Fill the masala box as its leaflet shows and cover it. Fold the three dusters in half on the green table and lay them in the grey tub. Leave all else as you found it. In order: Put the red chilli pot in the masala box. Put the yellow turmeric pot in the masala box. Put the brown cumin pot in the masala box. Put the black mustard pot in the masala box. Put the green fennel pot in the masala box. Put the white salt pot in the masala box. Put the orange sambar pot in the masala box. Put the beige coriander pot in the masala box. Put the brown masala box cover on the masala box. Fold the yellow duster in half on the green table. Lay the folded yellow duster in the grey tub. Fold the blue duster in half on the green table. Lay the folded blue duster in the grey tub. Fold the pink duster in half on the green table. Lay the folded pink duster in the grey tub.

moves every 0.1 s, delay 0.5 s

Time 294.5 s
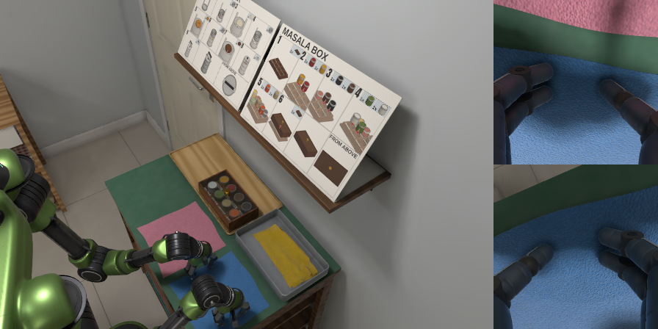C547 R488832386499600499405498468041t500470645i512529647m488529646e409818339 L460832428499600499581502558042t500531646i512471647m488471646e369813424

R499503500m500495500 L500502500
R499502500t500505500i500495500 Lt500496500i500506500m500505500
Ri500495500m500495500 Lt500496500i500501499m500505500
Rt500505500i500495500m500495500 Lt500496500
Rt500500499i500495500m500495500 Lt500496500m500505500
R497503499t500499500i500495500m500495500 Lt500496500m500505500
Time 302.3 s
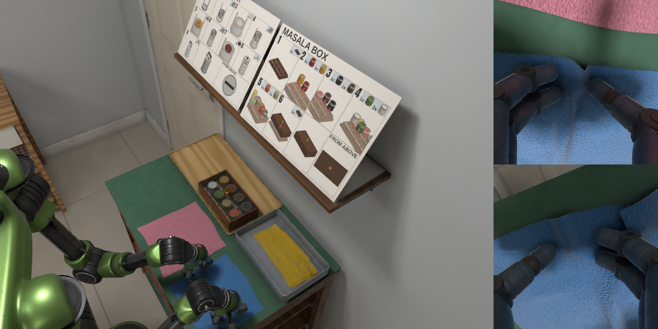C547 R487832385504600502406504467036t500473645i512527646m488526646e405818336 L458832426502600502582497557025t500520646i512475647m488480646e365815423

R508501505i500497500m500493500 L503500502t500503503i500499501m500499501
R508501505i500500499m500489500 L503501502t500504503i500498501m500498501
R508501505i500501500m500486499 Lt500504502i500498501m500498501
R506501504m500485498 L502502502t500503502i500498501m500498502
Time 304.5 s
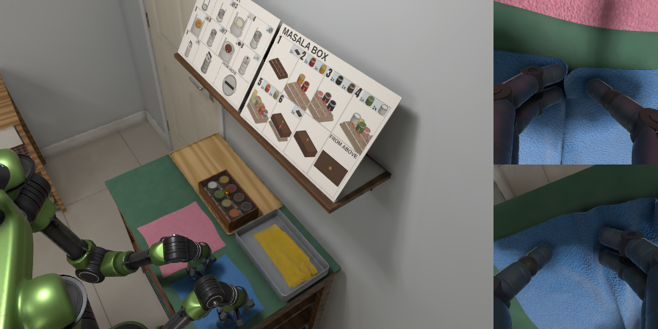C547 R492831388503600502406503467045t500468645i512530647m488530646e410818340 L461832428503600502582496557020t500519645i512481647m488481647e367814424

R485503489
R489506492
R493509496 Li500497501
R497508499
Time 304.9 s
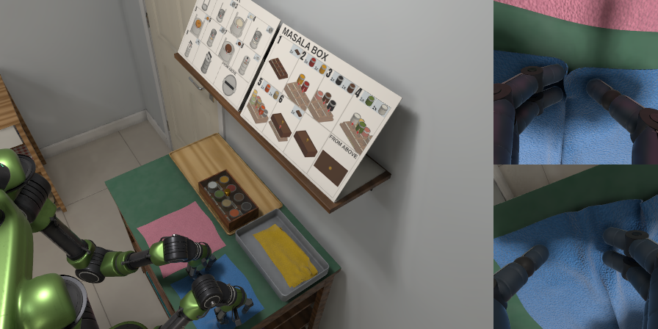C547 R490829386503600502406503466049t500466645i512533647m488532646e410818340 L461832428503600502582496557020t500519645i512481647m488481647e367814424

R499507500 Lm500500501
R499505500
R499504500
hold
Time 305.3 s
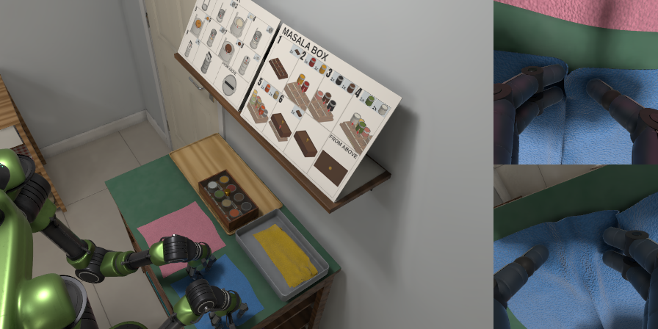C547 R487830383503600502406503466050t500466645i512533647m488532646e405818337 L461832428503600502582496557020t500519645i512482647m488481647e367814424

hold
Li500498500m500500499
hold
hold
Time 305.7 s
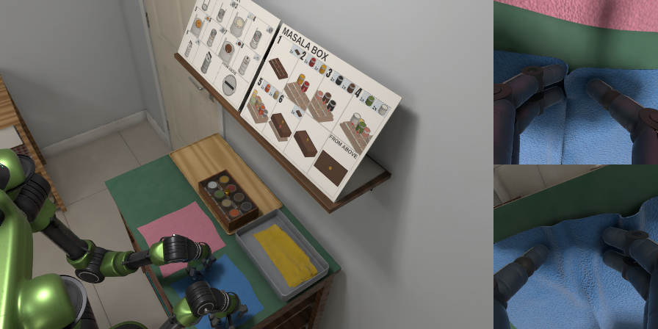C547 R486832383503600502406503466050t500466645i512533647m488532646e404818336 L461832428503600502582496557020t500519645i512482647m488482647e367814424

R499501500500499500500 Li500498501
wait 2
R499501500500500500500
Rt500503500i500497500m500497500
Rt500511500i500489500m500489500
R499502500t500512500i500488500m500488500
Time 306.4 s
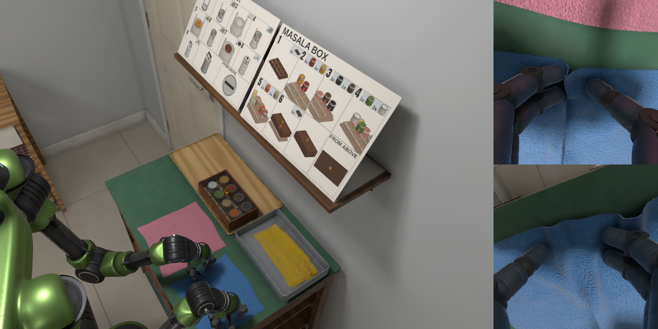C547 R486832383502600502406503466050t500466645i512533646m488532646e404818336 L461832428503600502582496557020t500519645i512482646m488482646e367814424

R500502500t500512500i500496500m500488500
R502503501t500505499i500494499m500497499
R503503502t500510496i500486497m500493497
R504502503t500515494i500480496m500488496
R505502503m500489497
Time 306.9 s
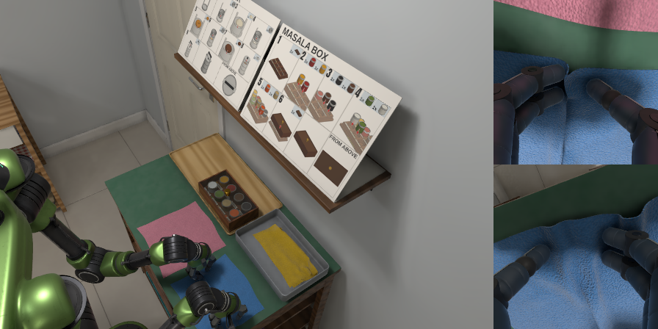C547 R486832383502600502406502465044t500469645i512532646m488530646e404818336 L461832428503600502582497557020t500519645i512482646m488482646e367814424

R505501504t500509497i500488497m500492498
R505500504t500505499i500493499m500494499
R504499504t500501501i500497500m500497500
R504500504t500498502i500500501m500500501
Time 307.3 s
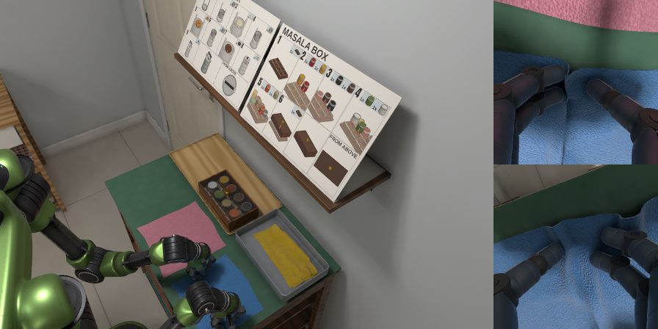C547 R486832383502600501406502465027t500481644i512531647m488520645e405818336 L461832428503600502582496557020t500519645i512482646m488482646e367814424

R504500504t500496503i500502502m500501502 Li500498502
R504500503t500496503i500502502m500502502
R504500503t500496503i500502502m500502502
Rt500497502
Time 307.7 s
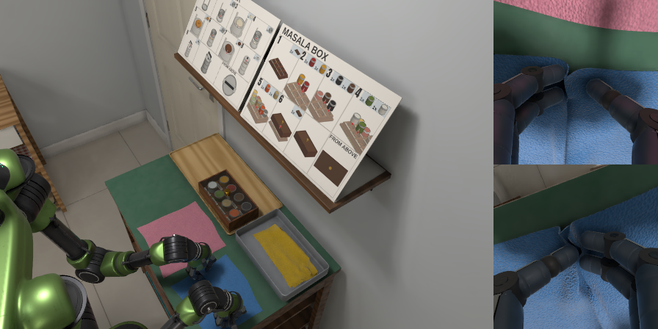C547 R488833384502600502406502465000t500494640i512512643m488509643e406818337 L461832428503600502582497557020t500519645i512482646m488482646e367814424

R502502502
R501502502 Li500497501
Rt500498500
Ri500499500m500499500
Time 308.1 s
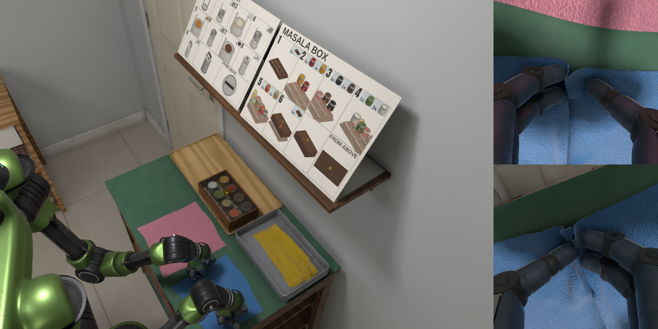C547 R489833385502600502406503465004t500491643i512514645m488511645e407818338 L461832428503600502582497557019t500519645i512482647m488482646e367814424

hold
hold
Lt500497500i500503500m500502500
R500502501t500504499i500496499m500496499 L499502500t500495500i500505500m500504500
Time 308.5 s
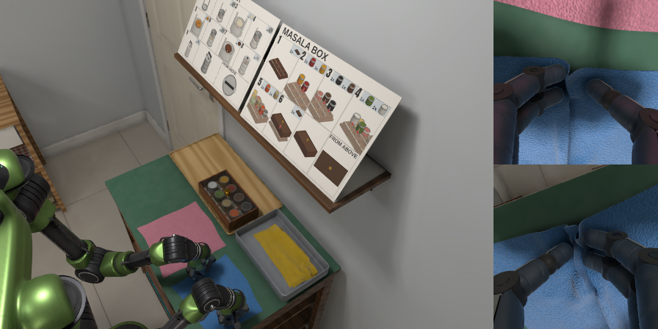C547 R490832386502600502406503465009t500489644i512516646m488513646e408818338 L461832428503600502582497557019t500519645i512483647m488482646e367814424

Rt500509497i500493498m500492498 Li500506500
Rt500511496i500490497m500490497 Lt500495500m500504500
Lt500495500i500501499m500504500
Rt500505498m500493498 Lt500495500m500504500
Rt500505498i500494499m500494498 Lt500495500m500504500
Lt500495500m500504500
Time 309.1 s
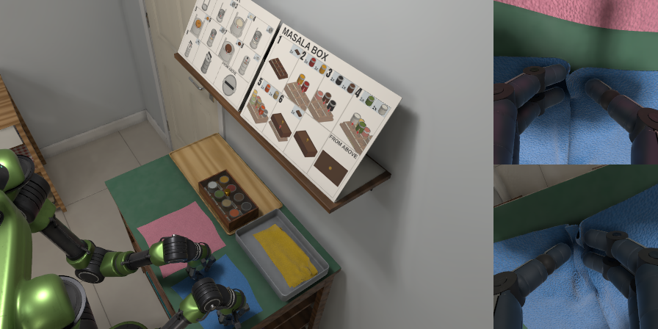C547 R490832386502600502406502465010t500487644i512516646m488513646e408818339 L461832427503600502582497557016t500516645i512483647m488483646e367814424

Rm500494498 Lt500495500i500500501m500505500
Rt500505498i500494498m500494498 Lt500495500
L500502501t500495500m500500499
Rt500506498m500494498 Lt500496498i500504499m500505498
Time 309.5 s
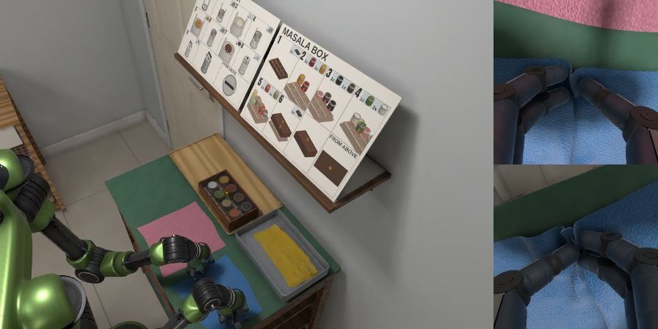C547 R490833386502600502406503465000t500494642i512511644m488508645e408818339 L460832427502600502582497557008t500511645i512484647m488488646e367814424

Lt500492495i500509497m500509497
Lt500488493i500512496m500513496
Ri500493498m500493498 Lm500512496
hold
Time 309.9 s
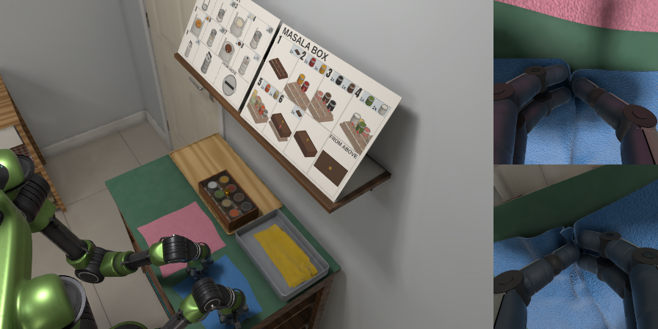C547 R490832386502600502406503465000t500495642i512510645m488508645e408818339 L460832427503600502582497557001t500505646i512484647m488489647e367814424

Rt500506497m500493497
Rm500493497
Rt500507497
hold
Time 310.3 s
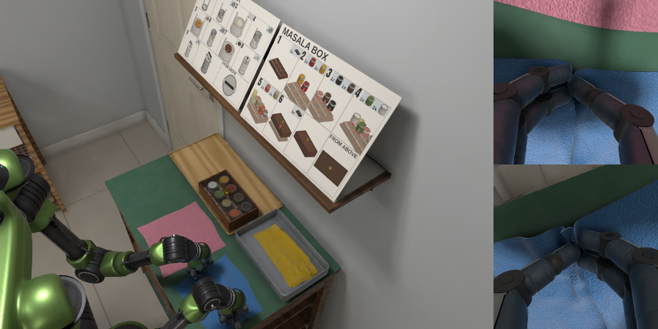C547 R490832386502600502406503465000t500495643i512510645m488508645e408818339 L460832428503600502582497557000t500502644i512487646m488489647e367814424

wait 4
R500499500500501500500t500506497 L500499500500500501500t500490495m500511496
R499497501499501501500t500505498i500494498m500494498 L500497499499499501500t500491495i500507497m500510496
R499495502t500504498 L501494499499499502500t500492496i500507498m500510497
R498493502498501502500i500495498m500495498 L501492498498499502500i500506498m500509497
R498492502498500502500 L501491498498500502500
R498492501498500502500t500504499 L500492498498500502500t500493497
R498494501499500502500 L500495499499500502500i500505498
Ri500497499 Lm500508497
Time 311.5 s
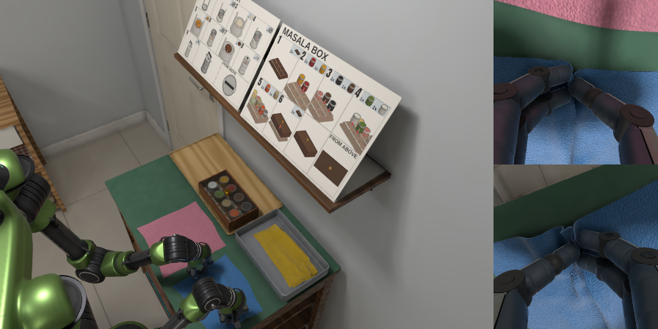C547 R490832386502600501406502466000t500495643i512510645m488507645e409818339 L461832427502600501582498558000t500502644i512488646m488490647e368814424

hold
Ri500496499
hold
L499499500
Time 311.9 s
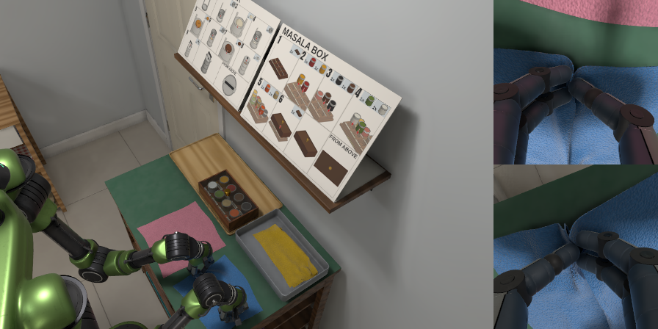C547 R490830387500600499406499466000t500495643i512509645m488507645e411817340 L461830427500600499581501558000t500502644i512488646m488490647e370813424

hold
Lt500494497
R499499500499499501500t500499500i500500499m500500499 L499499499t500502499i500500499m500502498
Rt500490502i500507501m500508501 L498499499499500500500t500516501i500491500m500491499
R499499501499499501500t500484502i500512501m500513501 Lt500525501i500486501m500483500
R498499501m500513501 L497499499t500523501i500486501m500483501
R498500501t500491501 L497501499
R498502500t500496500 L497502498
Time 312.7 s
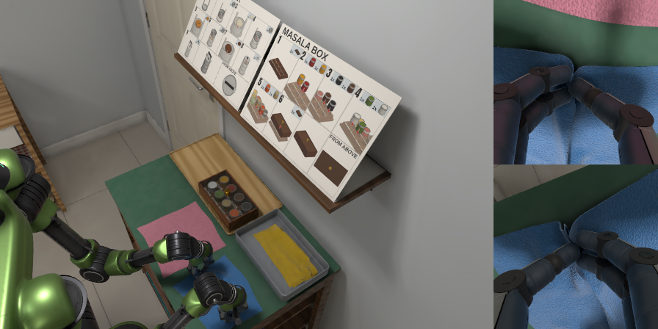C547 R490830387498600499406498466000t500495643i512509645m488507645e412817341 L461829427498600499581502558000t500502644i512488646m488490647e371813424

R498504500 L497505498
R498506500 L498506499
R499507500 L498507500
R499506500 L499506500
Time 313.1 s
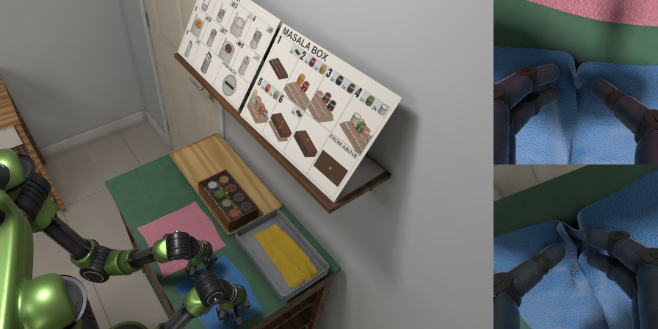C547 R490829387497600498406497465022t500480645i512519646m488519646e412817341 L461829426498600498581502558033t500525645i512475647m488476647e371813424

R499505500 L499505500
R499504500 L499504500
R499503500 L499503500
R499503500 L499503500
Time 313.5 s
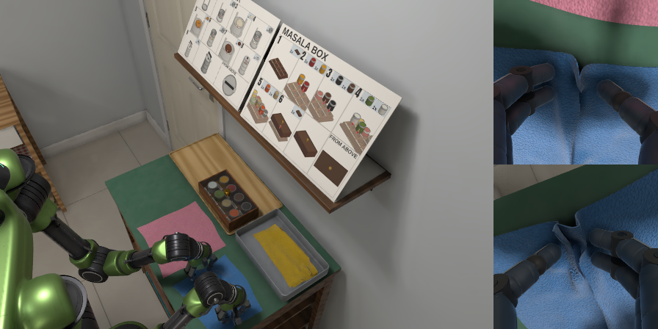C547 R490831387497600498406497465026t500478645i512521646m488521646e412817341 L460831426498600498581502558039t500529645i512473647m488473647e370813424

hold
L499503500500500501500t500500501
hold
Rt500499501
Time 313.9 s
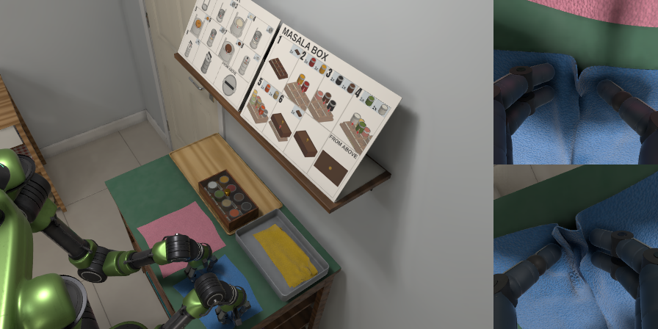C547 R490832387498600498406497465026t500478645i512521646m488521646e411817341 L460832426498600498581502558039t500529645i512473647m488473647e369813424

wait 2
Lt500501501
hold
Rt500498501
R498503500501500500500 L498503500500500500500
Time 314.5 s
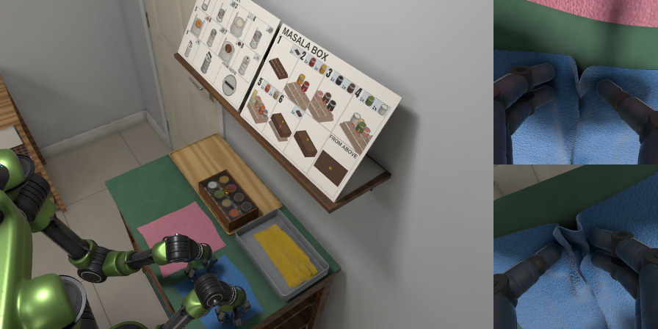C547 R490832387498600498406498465025t500479645i512521646m488521646e411817340 L461832426499600499581502558038t500528646i512472647m488473647e370813424

R498504500501500499500 L498503500500500499500
Lt500502500
hold
Rt500498501 L499503500
Rt500498502
Rm500500501 Lm500499500
Rt500497502
hold
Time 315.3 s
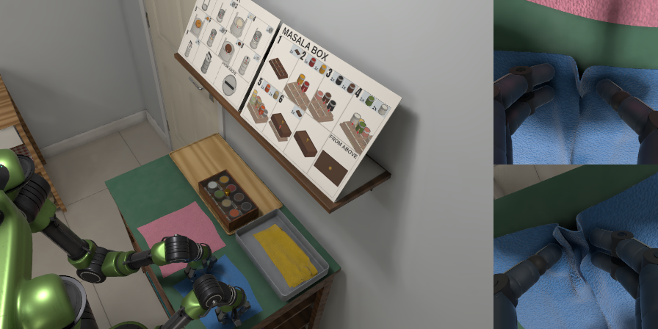C547 R490832387500600500406499465025t500478645i512521646m488521646e410818340 L460832426500600500581500558038t500528646i512472647m488473647e369814424

Lt500501501
Lm500499500
R499504500500500500500
R498504500501500499500m500500499 Li500500501
Rt500496500
hold
R499504500500499500500
hold
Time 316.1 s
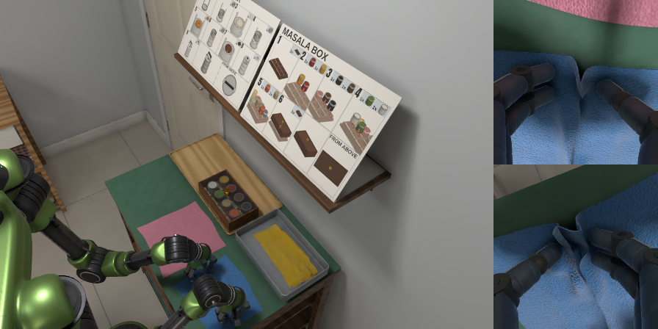C547 R490832387500600500406500465025t500479646i512521646m488521647e410818340 L460832426500600499581500558039t500528646i512473646m488473647e369814424

Ri500501501m500500501
R500503500500500500500t500497501
Ri500502501
hold
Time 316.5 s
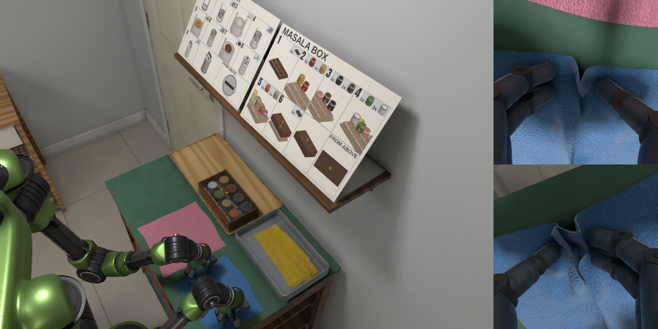C547 R489832387501600501406502466026t500478645i512520646m488521646e409818339 L460832426500600499581500558039t500529646i512473647m488472647e369814424

Ri500502501m500501501 Li500499500
Rt500504501i500496501m500496501 Lt500495500i500505500m500505500
Rt500505500
Rt500506500i500495500m500495500 Lt500494500m500505500
Rt500507499i500494499m500494499 Lt500499499i500502499m500505500
Rt500506500i500494500m500498500 Lm500505500
Rt500506500i500499500 Lm500505500
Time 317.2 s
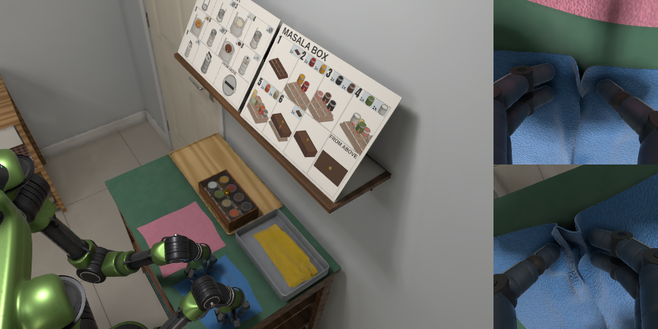C547 R489832387501600501406502465026t500477646i512520646m488521646e409818339 L460832426500600499581500558039t500528646i512473647m488472647e369814424

Rt500506500 Li500501500m500505500
Rt500506499 Lt500501500i500500501m500505500
Rt500506499 Lm500505500
Rt500506500 Li500499500m500506500
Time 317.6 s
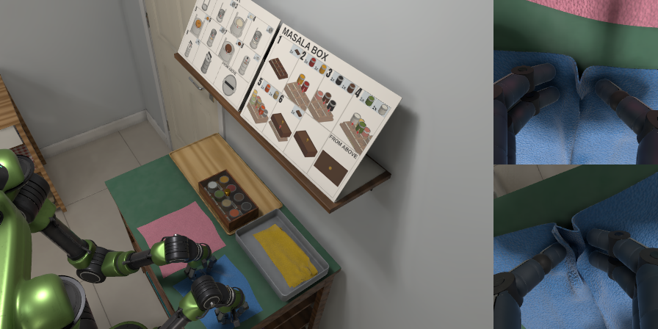C547 R489832387501600501406501465018t500484646i512518647m488519647e409818339 L460832426500600499581500558034t500527646i512473647m488479647e369814424

Li500501500m500501499
Rt500505500 Lt500495499i500504499m500505498
Rt500502499i500498499m500497499 Lt500490498i500508498m500508497
Rt500506497i500493498m500493498 Lt500487496i500511497m500510496
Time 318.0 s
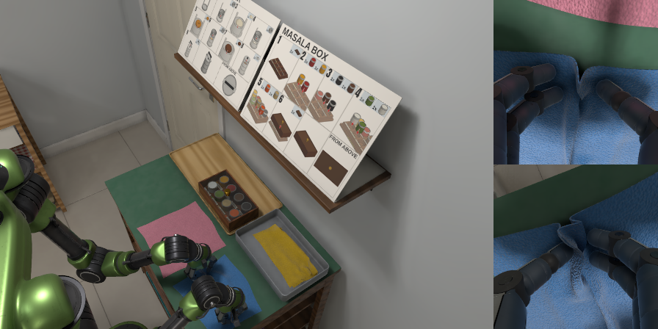C547 R489832387501600501406501465012t500490646i512519647m488519647e409818339 L460832426500600499581501558033t500528645i512474647m488482647e369814424

Rt500510495i500489497m500489497 Lt500489497m500508498
Rt500511494i500488496m500488496 Lt500492498i500510498m500506498
Ri500491497m500488497 Li500507499m500505499
Lt500496500i500506500m500504500
